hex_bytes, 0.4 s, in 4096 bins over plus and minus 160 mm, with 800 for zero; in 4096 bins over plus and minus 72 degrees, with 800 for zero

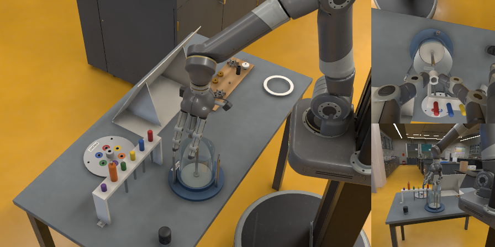R 42 1173 1083, -2 100 -3, -45 -4 -89, 12, tips 0 -18 176, 30 108 170, 0 18 178, -30 95 176. Base. Camera 1431, 0 73 69, 100 0 0

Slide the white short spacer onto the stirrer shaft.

81582A8578008017F6FFC800800800800800800800800800800800800800800800
